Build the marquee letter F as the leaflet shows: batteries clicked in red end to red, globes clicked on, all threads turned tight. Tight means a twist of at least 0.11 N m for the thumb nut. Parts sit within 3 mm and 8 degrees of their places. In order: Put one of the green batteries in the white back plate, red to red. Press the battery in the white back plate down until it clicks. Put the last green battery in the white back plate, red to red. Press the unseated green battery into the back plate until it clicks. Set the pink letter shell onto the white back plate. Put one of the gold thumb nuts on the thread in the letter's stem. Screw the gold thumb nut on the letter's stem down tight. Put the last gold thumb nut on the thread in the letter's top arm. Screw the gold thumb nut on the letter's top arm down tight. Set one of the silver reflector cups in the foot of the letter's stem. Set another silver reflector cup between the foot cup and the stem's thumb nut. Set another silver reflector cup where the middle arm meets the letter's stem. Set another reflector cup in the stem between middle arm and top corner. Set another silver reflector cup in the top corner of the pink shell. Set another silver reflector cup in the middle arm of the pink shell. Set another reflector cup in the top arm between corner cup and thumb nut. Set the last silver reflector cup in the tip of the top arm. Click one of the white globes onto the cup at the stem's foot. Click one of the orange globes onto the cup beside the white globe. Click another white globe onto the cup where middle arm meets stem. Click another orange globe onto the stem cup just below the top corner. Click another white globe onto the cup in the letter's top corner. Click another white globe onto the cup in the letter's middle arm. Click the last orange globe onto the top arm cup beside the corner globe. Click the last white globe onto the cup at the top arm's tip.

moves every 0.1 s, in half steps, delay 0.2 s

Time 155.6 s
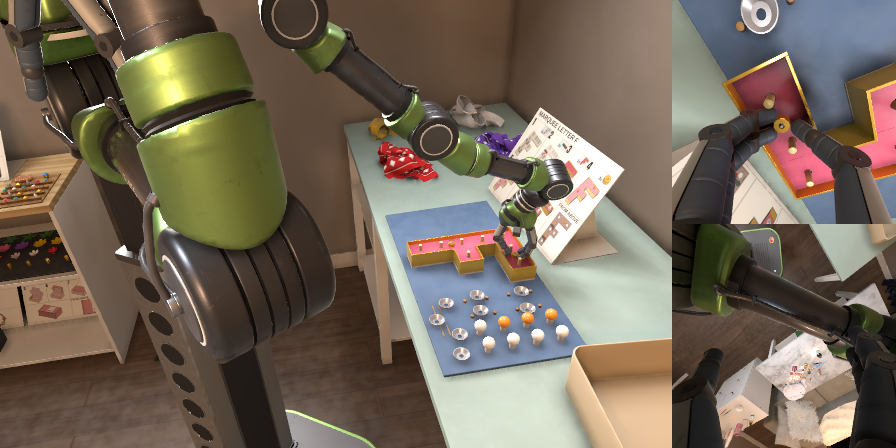C534 R445536356499600500589501455126t500425646i512574647m488574647e477560323 L596721526502600499408502538012t500515646i512487647m488487647e537621508

Lt500490496i500509496m500508497
Lt500480490i500517492m500515493
Lt500474485i500522489m500521490
Lt500475486
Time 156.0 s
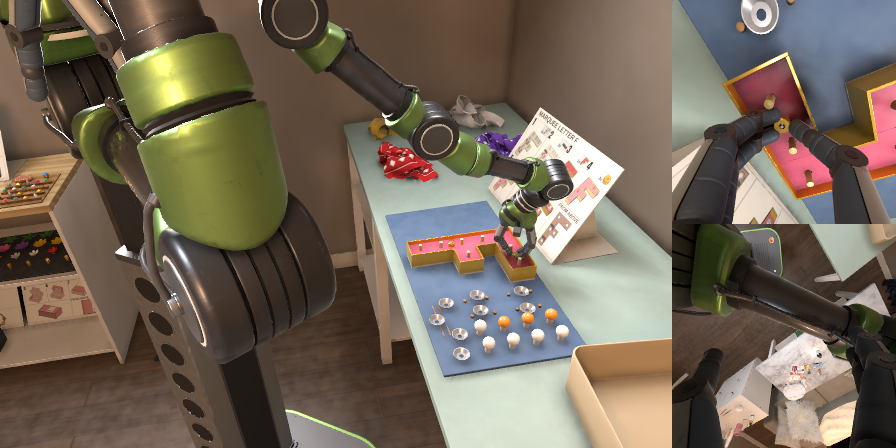C534 R445536356499600500589501455126t500425646i512574647m488574647e477560323 L596721525502600499408502538005t500512645i512489646m488490646e537621508

L499500502499514497500m500519491
L499500502499542497500t500477488
L502500501501574498500
L502500501500604500500
L502500501500620500500
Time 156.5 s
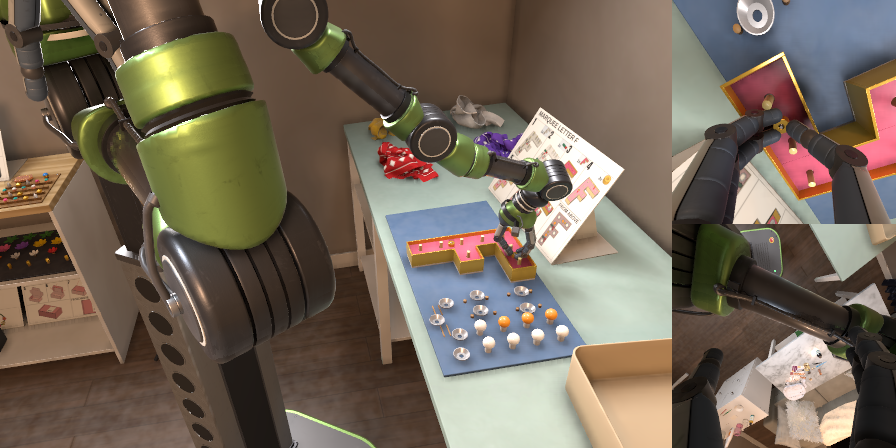C534 R445536356499600500589501455126t500425646i512574647m488574647e477560323 L596721526502600498413503549004t500511644i512490646m488490646e533625507

L500502500500630500500m500515493
L497508501502632501500
L497508501503634499500
L496508500503634499500
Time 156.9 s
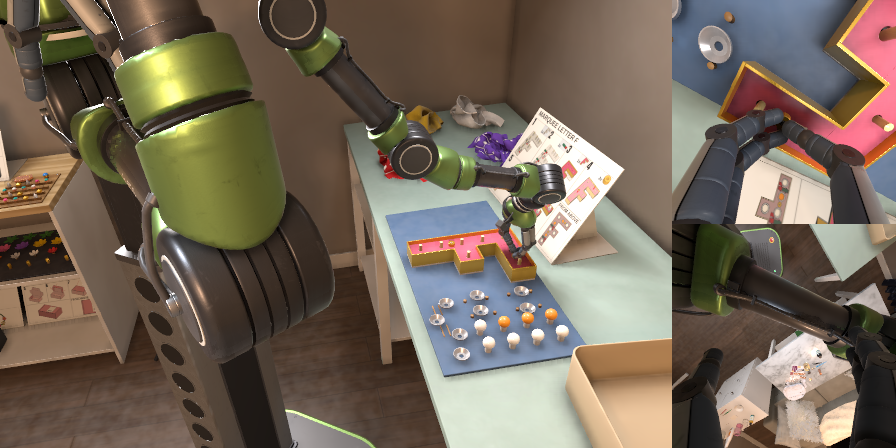C534 R445536356499600500589501455126t500425646i512574647m488574647e477560323 L597720526501600496459504591000t500507642i512490646m488498643e522633504

L497508498501636498500
L497508498501634498500
L497508498501634498500
L498508496501628498500
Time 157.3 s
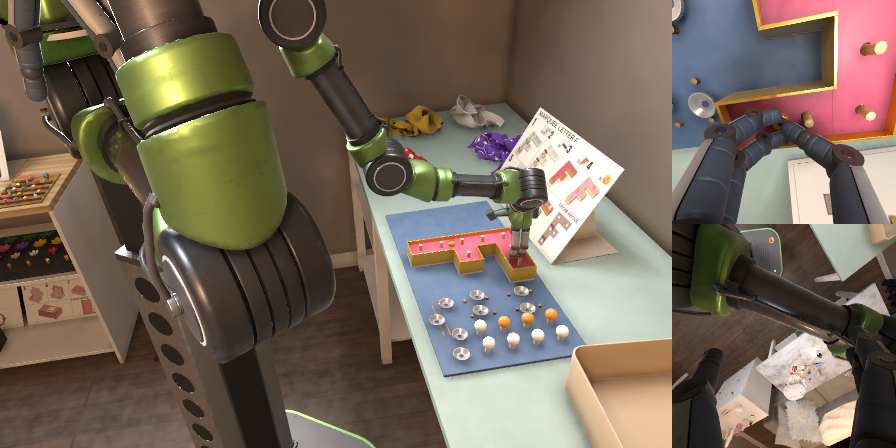C534 R445536356499600500589501455126t500425646i512574647m488574647e478560323 L597720526499600497531504595000t500505641i512489646m488501642e508640503

L498508496501616498500i500517491
L499508495502588497500t500484491i500510495m500507496
L496508495499554497500
Lt500508505i500493504m500492505
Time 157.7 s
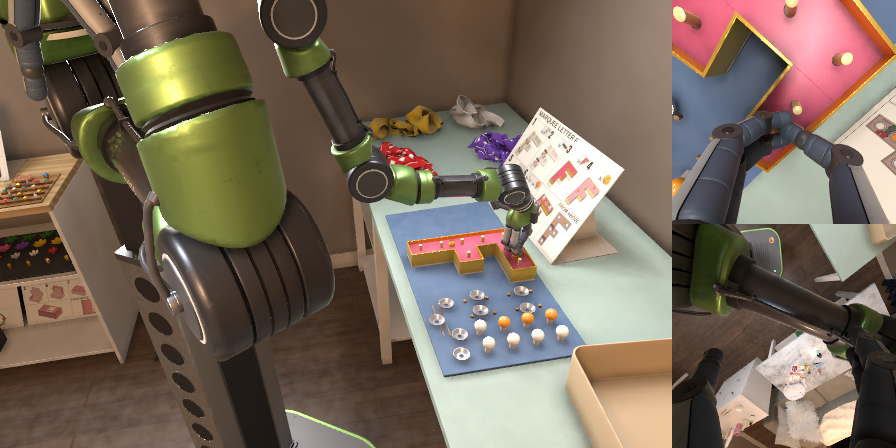C534 R445536356499600500589501455126t500425646i512574647m488574647e478560323 L597720526497600499585503553000t500504641i512499642m488501641e501642504

Lt500499500i500501500m500499501
Lt500489494i500509496m500507497
Lt500484491i500511495m500509496
Lt500487494i500508497m500506498
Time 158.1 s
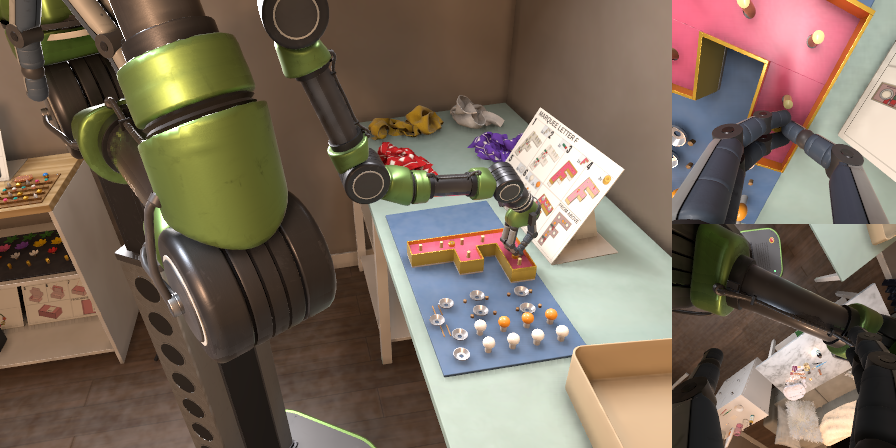C534 R445536356499600500589501455126t500425646i512574647m488574647e477560323 L598720526498600499592502539000t500506642i512499643m488501642e500643504

Lt500493497i500502499m500501500
Lt500504502i500492502m500491503
Lt500511504i500485504m500484505
Lt500511504i500485504m500484505
Li500485504m500482506
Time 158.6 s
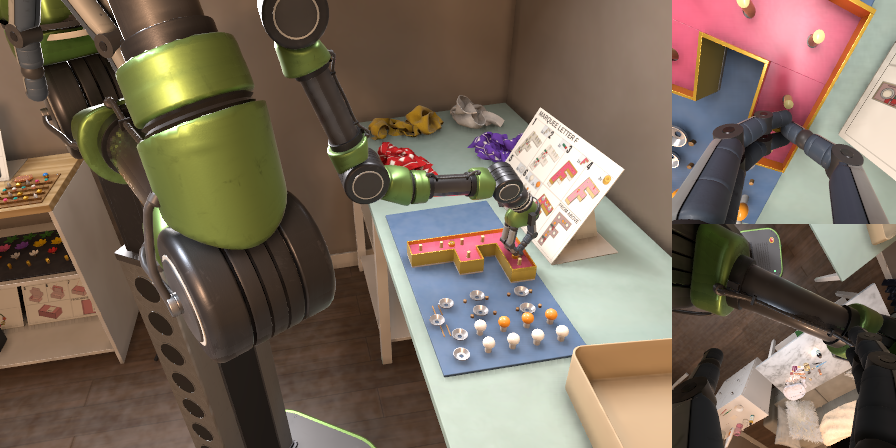C534 R445536356499600500589501455126t500425646i512574647m488574647e477560323 L598720526499600499592502539000t500508643i512498643m488499642e500643504

Li500484504m500481506
L489508496t500505501i500483505m500479506
Lt500506501i500482505m500477506
Li500481506m500476507
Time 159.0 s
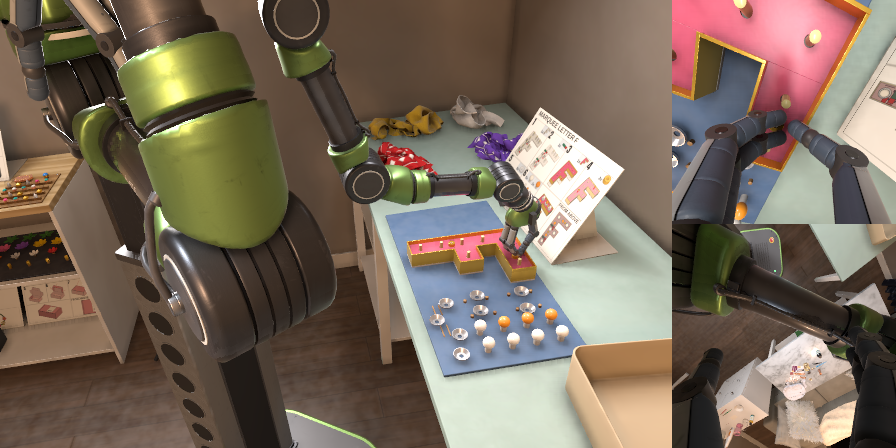C534 R445536356499600500589501455126t500425646i512574647m488574647e477560323 L598720526499600499592501539002t500513645i512493643m488495642e500642504

L490508497t500506501i500492502m500476507
L492502498i500504499m500476507
L492496498t500502501i500505498m500483506
L494486499t500495498i500509497m500497503
